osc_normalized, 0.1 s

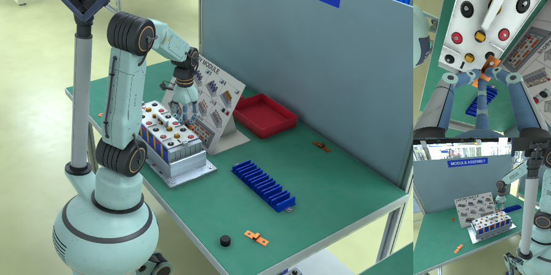R 277 153 181, -1 1 -100, 100 0 -1, 11, tips 0 -12 146, 13 7 146, -11 6 146. Base. Camera -502 -1191 1153, 45 70 -56, 84 -54 0

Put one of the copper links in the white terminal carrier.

[-0.002, -0.002, -0.051, 0.015, -0.002, -0.008, 1.00, 0.000, 0.000, 0.000, 0.000, 0.000, 0.000, 0.000, 0.000, 0.000, 0.000, 0.000, 0.000]
